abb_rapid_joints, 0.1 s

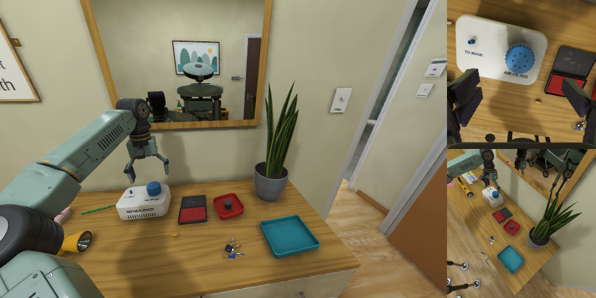R joints -56 109 74 75 75 110 148, 764 155 171, 1 0 -100, 14 -99 0, 106. Torso joints 584. Base. Camera 246 -19 504, 88 -19 -43, -21 -98 0
MoveAbsJ [-56.0,108.7,73.6,74.8,75.3,109.7,147.8], vmax, fine, tool0;
g_MoveTo 105.9;
Set_torso [584.0];
Set_base [0.0,0.0,0.0];

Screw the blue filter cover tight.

MoveAbsJ [-59.4,110.6,70.2,79.7,71.8,111.9,144.3], vmax, fine, tool0;
g_MoveTo 120.0;
Set_base [-0.1,-0.1,0.0];
